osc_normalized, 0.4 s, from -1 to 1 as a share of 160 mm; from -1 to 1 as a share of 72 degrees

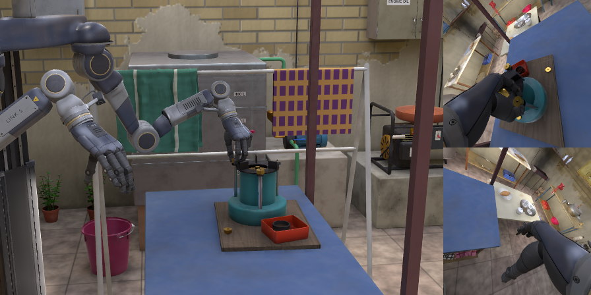R 463 -203 331, 0 0 -100, 100 0 0, 96, tips 15 -12 123, 21 106 124, 4 106 125, -13 107 122, -28 104 102. L 422 493 200, -1 0 -100, -88 47 1, 19, tips 15 -29 124, 24 -62 125, 6 -64 125, -10 -41 57, -22 -40 52. Base. Camera 1268 -1162 735, -46 85 -26, 88 48 -1

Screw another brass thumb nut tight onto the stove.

[0.001, 0.003, 0.000, 0.000, 0.000, 0.000, -1.00, 0.000, 0.000, 0.000, 0.000, 0.000, 0.000, 0.000, 0.000, 0.000, 0.000, 0.000, 0.000, 0.000, 0.000, 0.000, -0.002, 0.007, 0.001, -0.005, 0.001, -0.366, 0.65, 0.002, 0.064, 0.015, 0.005, -0.019, 0.004, 0.001, -0.033, 0.011, 0.001, 0.001, 0.002, -0.005, -0.003, 0.000, 0.000, 0.000, 0.000]
